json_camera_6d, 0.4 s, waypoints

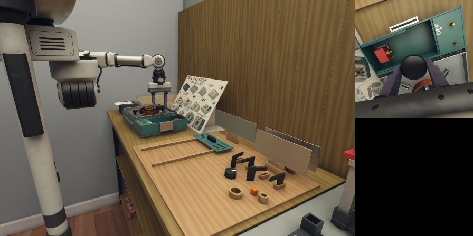R -92 -65 1009, 0 96 27, -92 11 -38, 51. Base. Camera 1217, 1 -96 -29
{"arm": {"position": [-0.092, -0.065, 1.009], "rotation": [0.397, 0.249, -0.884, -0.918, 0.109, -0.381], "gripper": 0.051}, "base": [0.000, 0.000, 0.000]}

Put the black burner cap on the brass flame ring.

{"arm": {"position": [-0.150, -0.105, 1.097], "rotation": [0.397, 0.254, -0.882, -0.918, 0.109, -0.382], "gripper": 0.041}, "base": [0.000, 0.000, 0.000]}
